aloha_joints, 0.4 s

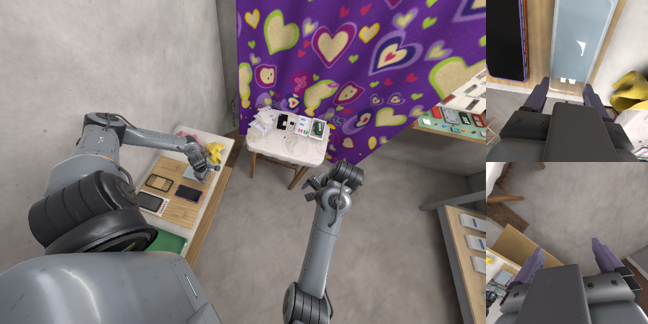R joints 32 -14 -28 79 11 -114 21, 535 19 286, 0 0 -100, 0 -100 0, 94. L joints -1 73 -44 96 -46 -22 -142, 256 475 40, 0 0 -100, 83 56 0, 67. Torso joints 756. Base. Camera 200 51 911, 29 37 -88, 79 -61 0
[-0.021, 1.267, -0.775, 1.678, -0.804, -0.378, -2.471, 0.72, 0.566, -0.240, -0.491, 1.375, 0.189, -1.987, 0.364, 1.00, 0.756, 0.000, 0.000, 0.000]

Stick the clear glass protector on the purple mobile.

[-0.117, 1.364, -0.797, 1.864, -0.720, -0.432, -2.374, 0.70, 0.566, -0.240, -0.491, 1.375, 0.189, -1.987, 0.365, 1.00, 0.756, 0.000, 0.000, 0.000]
